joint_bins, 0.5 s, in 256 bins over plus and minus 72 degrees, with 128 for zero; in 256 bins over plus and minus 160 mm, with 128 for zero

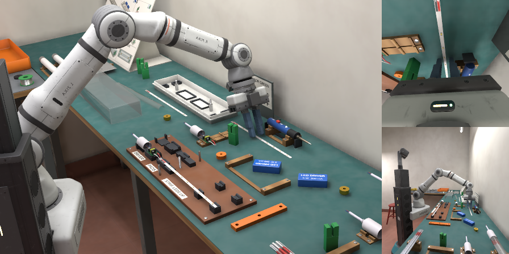R joints 71 41 78 -27 60 96, 183 -638 15, -35 -17 -92, 44 -90 0, 18. Torso joints 305. Base. Camera -1293 -430 761, 90 -1 -43, -5 -100 -8

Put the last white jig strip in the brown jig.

128 127 128 128 129 127 0 128 128 128 128
